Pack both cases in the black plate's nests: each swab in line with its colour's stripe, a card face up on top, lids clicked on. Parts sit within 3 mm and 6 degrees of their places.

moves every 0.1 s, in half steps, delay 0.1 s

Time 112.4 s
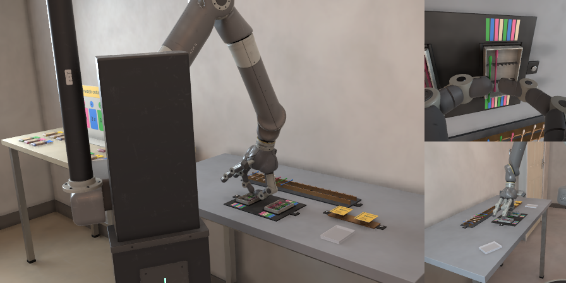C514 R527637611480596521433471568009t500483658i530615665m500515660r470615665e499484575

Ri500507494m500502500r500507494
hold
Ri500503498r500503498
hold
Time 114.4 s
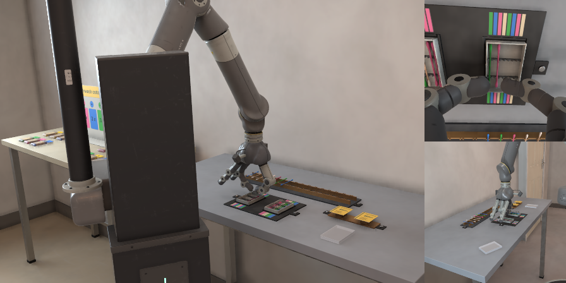C514 R528635614498600503429497571011t500482658i530625657m500516660r470625657e483482589

R564492559510500511500t500501499i500499500m500498499r500499500
R568498562510500511500t500501501i500501499m500499501r500501499
R566498563510498511500t500501499i500502498m500498499r500502498
R569500564512498510500t500499500i500504496m500500501r500504496e550546515
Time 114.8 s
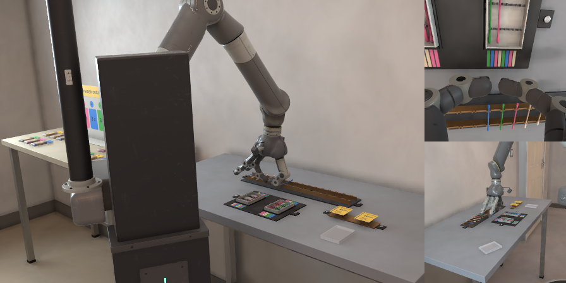C514 R542633627490599509430486570007t500483658i530621661m500514660r470621661e492488590

R570500561512500510500t500501500i500505496r500505496
R562502556511502508500t500500501
R546510541510502506500
R529518526506500504500i500501499r500501499
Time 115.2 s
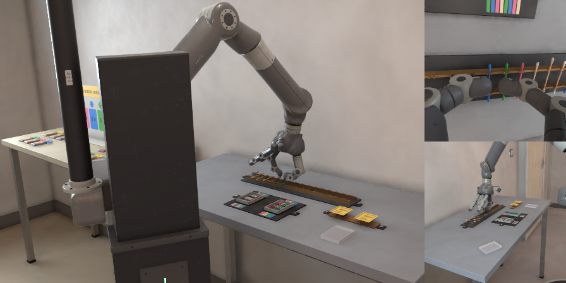C514 R556634640483597516431476569007t500484658i530624657m500514660r470624657e503499593

R513512511
hold
hold
R500500500
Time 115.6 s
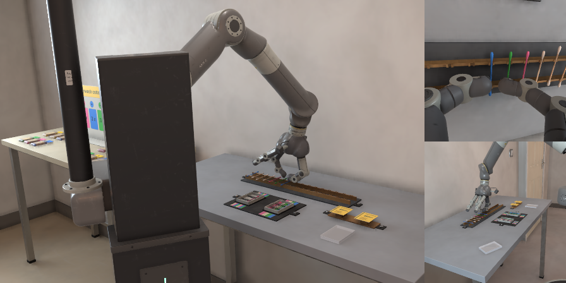C514 R559636643482597518431474568007t500483658i530625657m500514660r470625657e507503594

R500502500
R500510500
R498520501
R500524500
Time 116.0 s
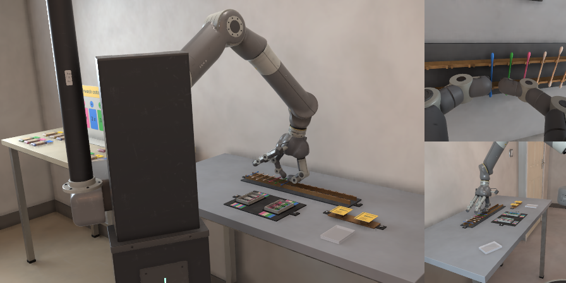C514 R559637643482597518431474568007t500483658i530625657m500514660r470625657e508503594

R500520500
hold
R500502500
hold
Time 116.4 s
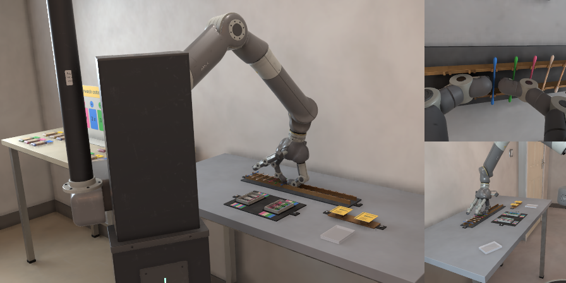C514 R559641643482597518431474568007t500483658i530625657m500514660r470625657e509506595

Rt500505500m500495500
hold
Rt500505500m500494500
Rt500505500m500496500
Rt500500499i500499501m500498498r500499501
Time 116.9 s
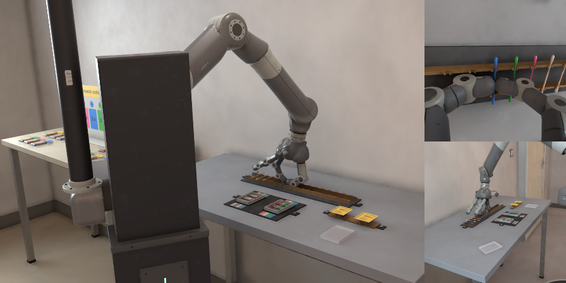C514 R559641643482597518431474568000t500488658i530625657m500509661r470625657e509506595

Rt500501498i500495504m500496497r500495504
Ri500493506r500493506
Rt500503498i500493506m500496498r500493506
Ri500492506m500497499r500492506
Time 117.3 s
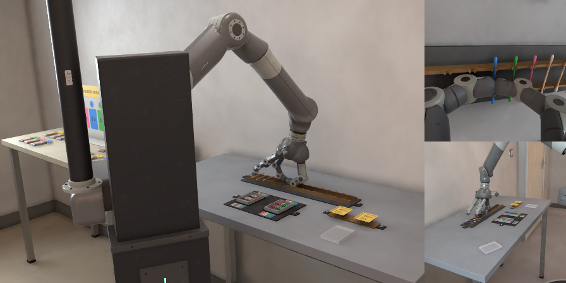C514 R559641643482597518431474568000t500489657i530619661m500507658r470620661e509506595

R500492500i500492506m500498500r500492506
R499474498
R487464489i500494504r500494504
R467468470501500502500m500497499
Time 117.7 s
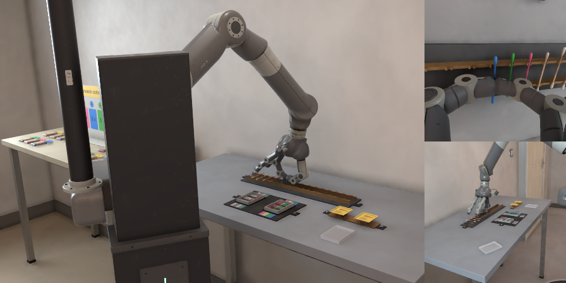C514 R558637643482597518431474568000t500489657i530611668m500506659r470611668e508504594

R448480452
R435490439501500502500i500497502r500497502
R426496430
R422500428502500504500e472454463
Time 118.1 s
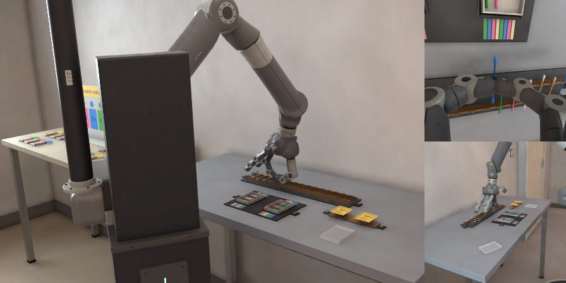C514 R546633631481596519432473568000t500489657i530607670m500506659r470607670e503494588

R423502429
R429504433501502502500
R443512446
R461522464499500503500
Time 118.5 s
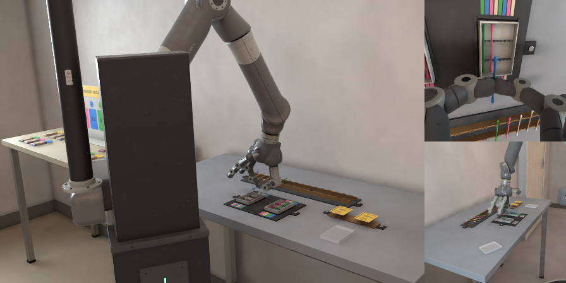C514 R530634616481596521433472568000t500489657i530606671m500506659r470606671e497484579

R479522481t500501499m500499499
R492512493t500500499m500499500
Rt500498500m500502500
Rt500497500m500503500
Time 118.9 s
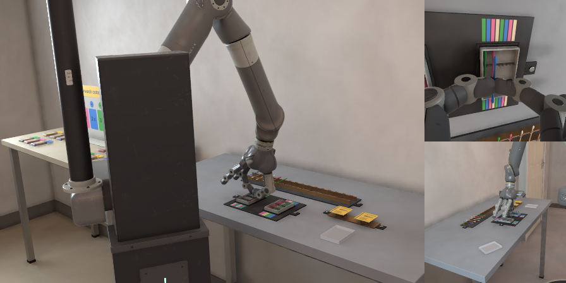C514 R526637612480596521433471568000t500489657i530606671m500506659r470606671e498484577

Rt500496500m500505500
Rt500491501i500509494m500509500r500509494
Rt500490501i500513491r500513491
Rt500490501i500513491m500506501r500513490
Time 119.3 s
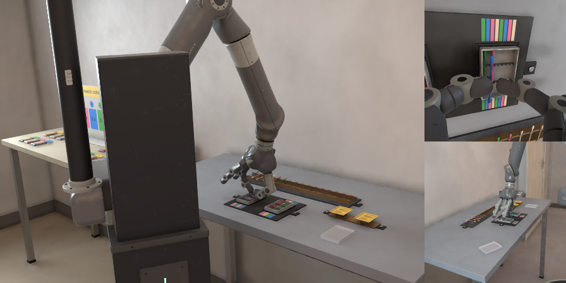C514 R526637612480596520433471568007t500483657i530610668m500513659r470610668e498484577

Ri500510492r500510492
Rt500496500i500506494r500507494
Ri500505496
Rt500499500i500505496r500502498
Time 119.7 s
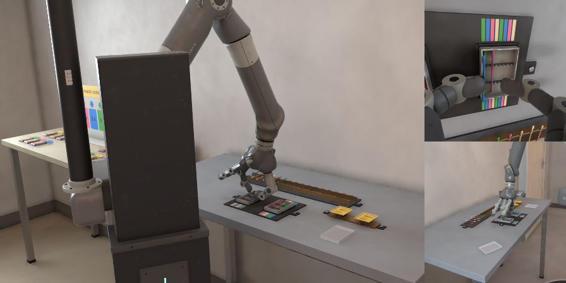C514 R526637612479596520433471568018t500475658i530620661m500517660r470623659e498484577

Rt500501500
Ri500503497r500501499
Rt500503501
hold
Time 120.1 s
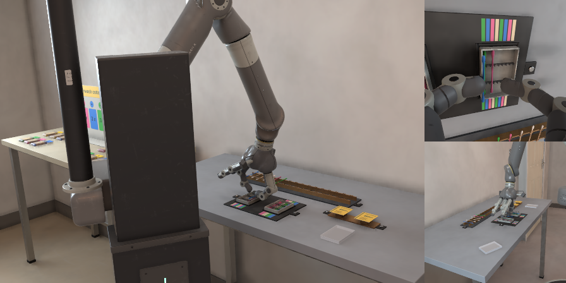C514 R526637612479596520433471568018t500476658i530624657m500517660r470624657e498484577

Rt500503500
hold
Rt500502500
Rt500502500
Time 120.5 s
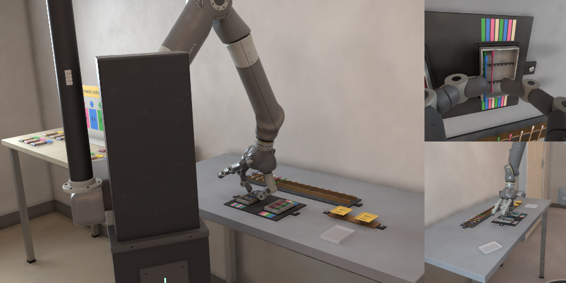C514 R526637612479596520433471568015t500478658i530625657m500517660r470624657e498484577

hold
hold
R497502504497498495500
R495504507490498489500
R492506506486500487500
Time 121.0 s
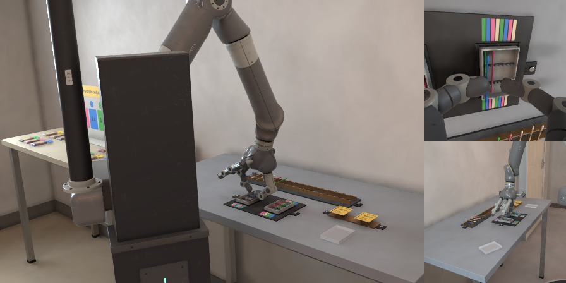C514 R526638613481596520432472568014t500480658i530625657m500517660r470624657e497484578

R494508505486500485500
R498506501486500485500
R498506501486500487500
R498506501487500489500
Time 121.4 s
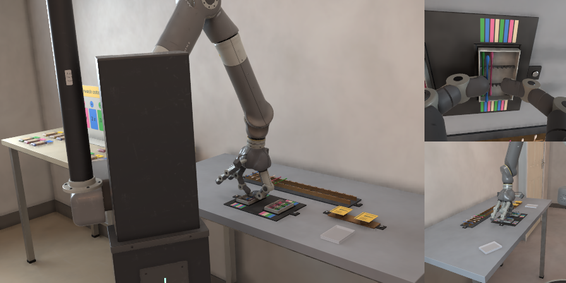C514 R525639613491599509430487570014t500480658i530625657m500517660r470624657e490483585

R498504501490500489500
R498502501494498492500
R500500500
hold
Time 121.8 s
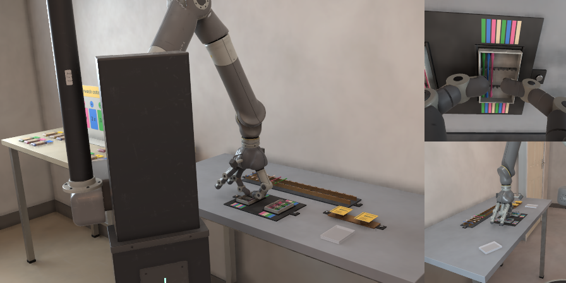C514 R524640613498600502429497570014t500480658i530625657m500517660r470624657e483484591

hold
R503482505
R512464514501500502500t500504500m500497500
R531466534505502506500t500502499i500499501m500497499r500499501
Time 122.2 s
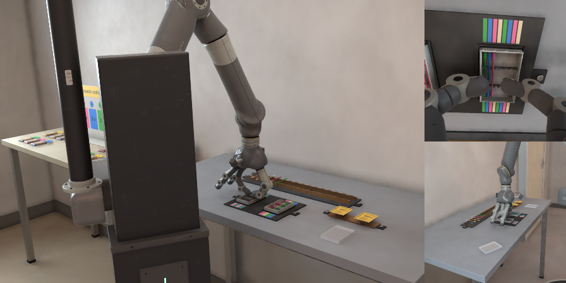C514 R525639614499600502429498570014t500480658i530625657m500517660r470624657e482483591

R547482552507502510500t500503500i500501500m500497500r500501500
R558492565507500510500t500501499i500499501m500498499r500499501
R559496571510498511500t500503498i500495504m500496498r500496504
R559498571512500510500t500500499i500499500m500499500r500499500e548540518
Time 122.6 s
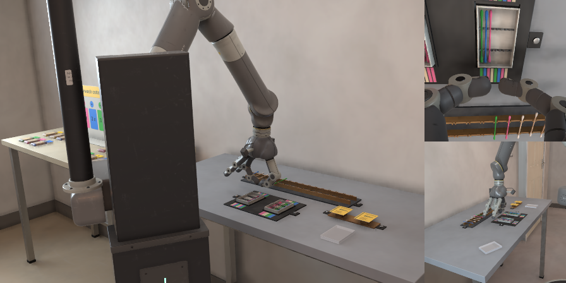C514 R534634625493600506430491570008t500483658i530625657m500514660r470625657e487486591

R561500570512500510500t500500501i500504496m500501501r500502498e546544519
R562502567512500510500t500500501i500505496e548546516
R557504563512500510500i500505496
R542510546510500506500i500505496
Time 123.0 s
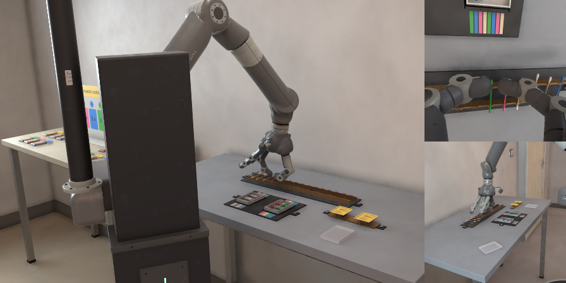C514 R547633640485598514431480569007t500483658i530620661m500513660r470624657e497496596

R525516527
R511512512503500501500
hold
R500500500
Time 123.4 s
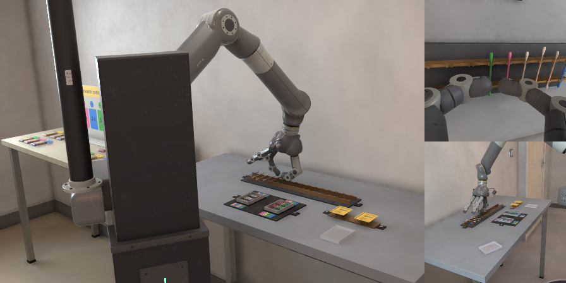C514 R554636648481597518431474568007t500484658i530625657m500514660r470625657e504503598

hold
hold
hold
R500510500500502500500
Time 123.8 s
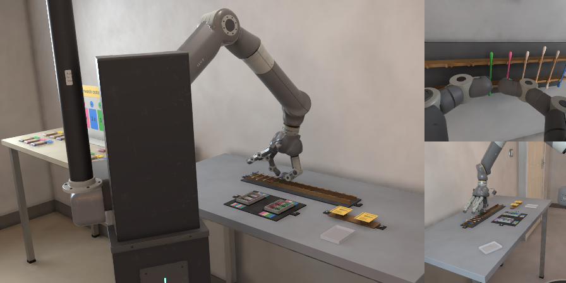C514 R554636648481597518431474568007t500484658i530625657m500514660r470625657e504503598

R500520500
R500524500
R500518500
R499510498
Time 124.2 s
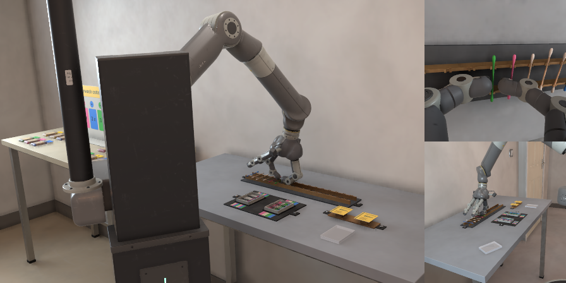C514 R554640648481597518432474569007t500484658i530625657m500514660r470625657e505505598

hold
R500500500
R500500500t500504500m500496500
Rt500505500m500495500
Rm500495500
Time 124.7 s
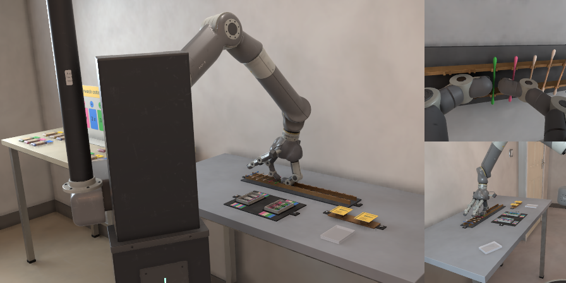C514 R554641648482597518432474568005t500484658i530625657m500513660r470625657e506505599

Rt500504500m500495500
Rt500499500m500499500
Rt500500499i500498502m500498498r500498502
Rt500501498i500494505m500496497r500493506
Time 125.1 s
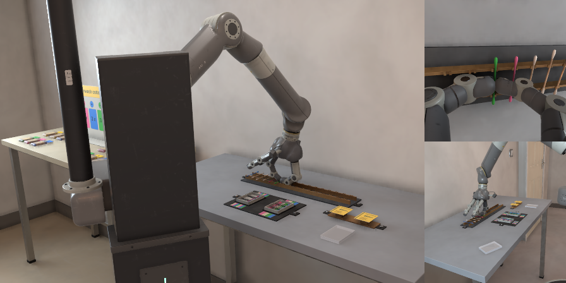C514 R554641648482597518432474569000t500488658i530625657m500508660r470625657e506505599

Ri500493506m500497498r500493506
Rt500503499i500493506m500497499r500492506
R500498500i500492506r500492506
R500482500r500492506
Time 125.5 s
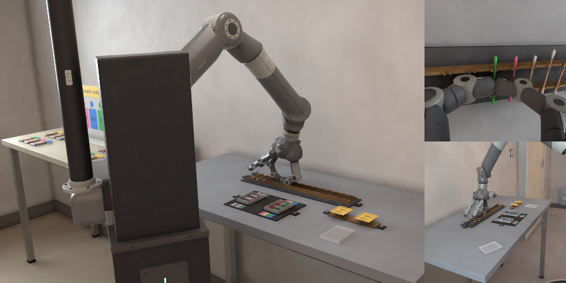C514 R554641648482597518432474568000t500488657i530619662m500507659r470618663e505505599

R496466497r500492505
R478464480i500495503m500497499
R458474458503500501500i500495503r500496502
R443486442i500495503r500496502
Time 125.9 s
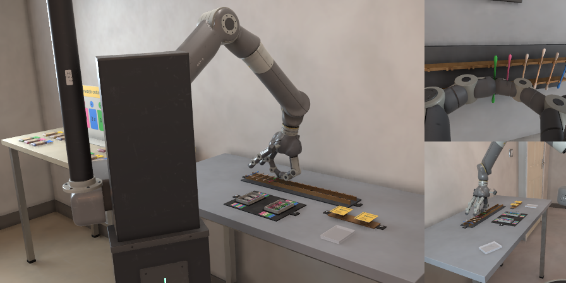C514 R552635646482597518432474569000t500490657i530611668m500507659r470608670e503500596

R435494430501500502500t500502499i500495503
R428498425i500496502
R426500426502500504500e474458462
R428502427
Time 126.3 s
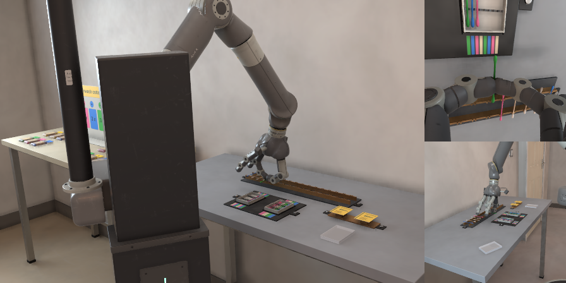C514 R538633631481596520432473568000t500489657i530605671m500506659r470604671e497489587

R437508434
R453518452499500503500
R472524472
R487518489t500501500m500499500
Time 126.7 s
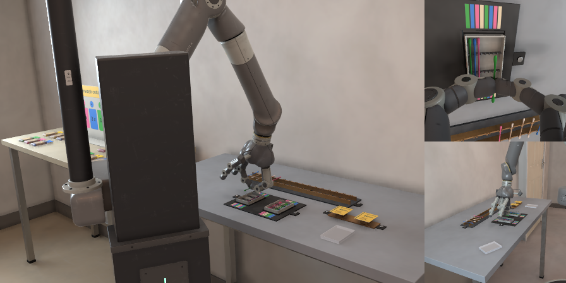C514 R524635617480596521433471568000t500489657i530604672m500506659r470604671e494483580

Rt500499500m500501500
Rt500497500m500502500
Rt500496500m500504500
R502500499t500492501i500506497m500509500r500506497
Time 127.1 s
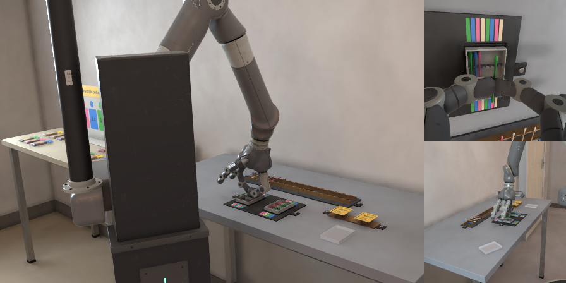C514 R522637616480596521433471568000t500489657i530604672m500507659r470604671e495484580

Ri500513492m500509500r500512492
Ri500515490r500514490
Ri500513490r500513490
Ri500508493r500509493
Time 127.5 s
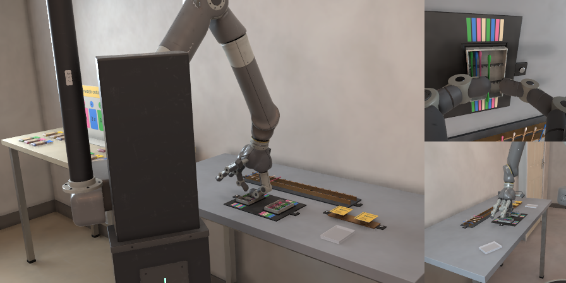C514 R523637616480596521433471568011t500482658i530615665m500516659r470614665e496484580

Ri500505495r500506496
Ri500503497
Rr500501499
hold
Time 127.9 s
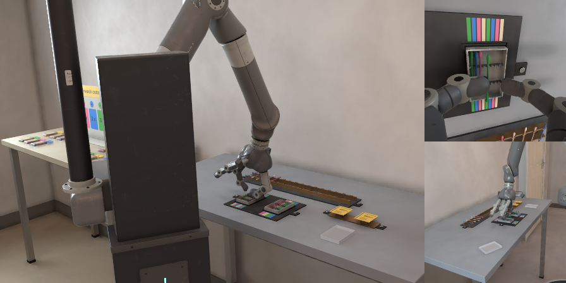C514 R523637616480596521433471568013t500481658i530623658m500517660r470624657e496484580

Rr500501499
hold
R497502504495500494500
R495506507489500488500
R493506508486500485500i500501500
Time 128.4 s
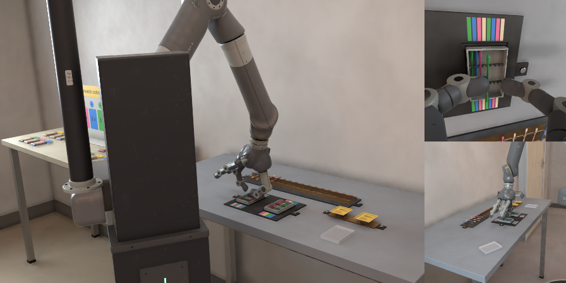C514 R522638616483597518432475569013t500481658i530624657m500517660r470625656e494484581

R495506503484500486500
R498506501486500485500
R498506501486500487500
R498506501487500489500
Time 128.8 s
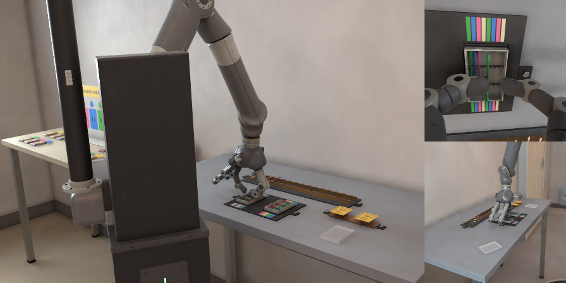C514 R522639617493599507430490571013t500481658i530625657m500517660r470625657e486484588

R500504500490500489500
R500502500
hold
hold
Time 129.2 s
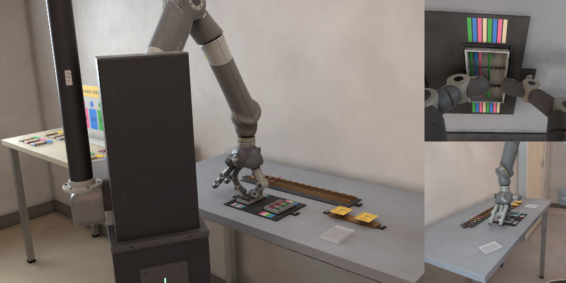C514 R522640617499600502430498571013t500481658i530625657m500517660r470625657e480484594

R505480504
R510464515501498502500t500503500m500497501
R525468536505500506500t500502499i500499501m500498499r500498501
R544482556507500510500t500503500i500500499m500498500r500499500
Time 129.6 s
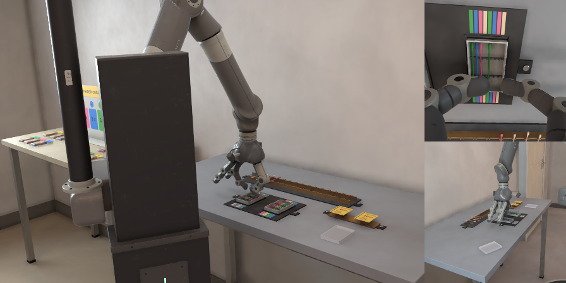C514 R523635619498600503429497570011t500482658i530625657m500516660r470625657e478483592

R555492568509500509500t500501499i500499500m500498499r500500501
R556496574510500511500t500502498i500497503m500496498r500498502
R556498574512500510500t500500499i500503497m500499500r500501500
R558500574512500510500t500502499i500503498m500498499r500497503e545542522
